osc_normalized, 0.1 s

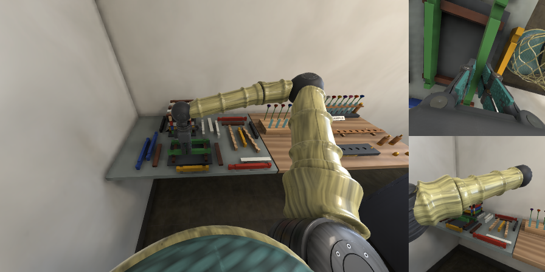R 615 -174 91, 1 -1 -100, -92 39 -1, 16. Base. Head -26 41. Camera 126 -38 621, 68 -33 -66, -44 -90 0

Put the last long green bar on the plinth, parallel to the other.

[0.002, 0.006, -0.026, 0.000, 0.000, 0.000, 0.84, 0.000, 0.000, 0.000, 0.000, 0.000]
